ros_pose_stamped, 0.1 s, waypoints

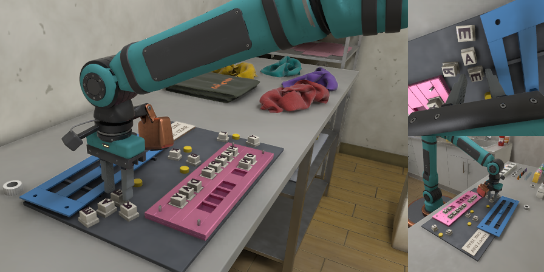R 649 154 39, 0 0 -100, 99 15 0, 39. Camera 116 527 437, 59 -70 -40, -75 -66 4
pose: {position: {x: 0.6494, y: 0.1542, z: 0.0385}, orientation: {x: -0.654, y: -0.757, z: 0.000, w: 0.001}}
gripper: {position: 0.0390}

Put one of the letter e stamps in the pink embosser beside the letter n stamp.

pose: {position: {x: 0.6494, y: 0.1542, z: 0.0305}, orientation: {x: -0.651, y: -0.759, z: -0.001, w: 0.001}}
